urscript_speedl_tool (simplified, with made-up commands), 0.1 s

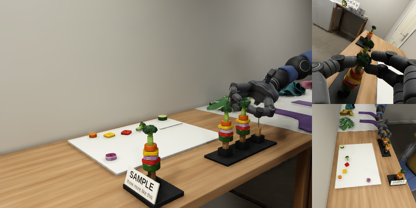R 258 205 843, -69 21 -69, -71 -38 59, 18, tips 0 -24 159, 15 23 160, -15 11 160. Camera 349, -1 21 98, 100 4 0

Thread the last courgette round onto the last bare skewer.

speedl(in_tool([0.000, 0.000, 0.000, 0.00, 0.00, 0.00]), a=5)
rq_move(189)
set_thumb([0.000, 0.016, 0.000])
set_index([0.000, -0.017, 0.000])
set_middle([0.000, 0.000, 0.000])
